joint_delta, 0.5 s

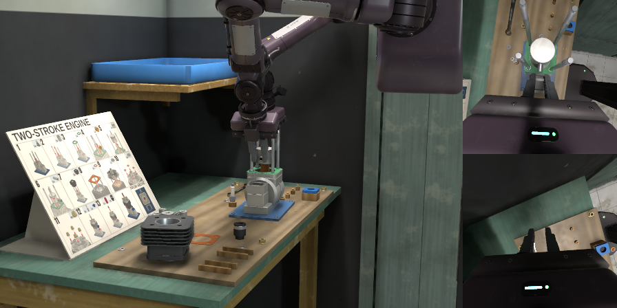R joints 100 40 -134 76 -69 6 -127, 515 -400 135, -9 -28 -96, -95 31 0, 22. L joints 97 22 -120 102 -36 4 -97, 440 -51 164, 2 -45 -89, -100 -5 1, 17. Torso joints 809. Base. Camera -92 1596 475, 34 -92 -17, -94 -35 0

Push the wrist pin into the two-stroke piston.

L501508497505501501495494 B500500500
